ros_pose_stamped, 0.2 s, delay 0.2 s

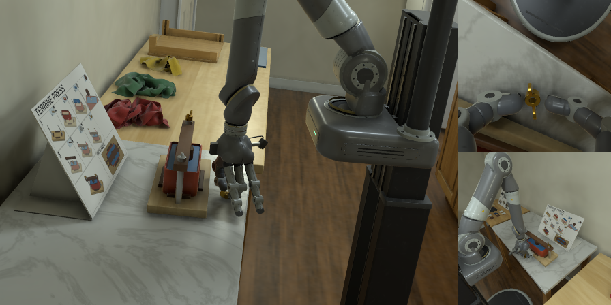R 355 4 852, 0 0 -100, -41 91 0, 25, tips 0 -26 158, 30 125 157, 0 22 160, -30 125 157. Base. Camera 499 1676 1654, -7 -92 -38, -99 4 11
pose: {position: {x: 0.3551, y: 0.0043, z: 0.8522}, orientation: {x: -0.207, y: 0.978, z: 0.001, w: 0.001}}
gripper: {position: 0.0253}
thumb: {thumb_x: 0.0000, thumb_y: -0.0264, thumb_z: 0.1581}
index: {index_x: 0.0303, index_y: 0.1246, index_z: 0.1568}
middle: {middle_x: 0.0000, middle_y: 0.0222, middle_z: 0.1599}
ring: {ring_x: -0.0303, ring_y: 0.1247, ring_z: 0.1570}
base: {forward: 0.0000, left: 0.0000, turn_left: 0.000}

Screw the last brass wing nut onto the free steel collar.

pose: {position: {x: 0.3558, y: 0.0041, z: 0.8525}, orientation: {x: -0.207, y: 0.978, z: 0.001, w: 0.002}}
gripper: {position: 0.0129}
thumb: {thumb_x: 0.0000, thumb_y: -0.0216, thumb_z: 0.1582}
index: {index_x: 0.0303, index_y: 0.1245, index_z: 0.1569}
middle: {middle_x: 0.0000, middle_y: 0.0143, middle_z: 0.1599}
ring: {ring_x: -0.0303, ring_y: 0.1248, ring_z: 0.1572}
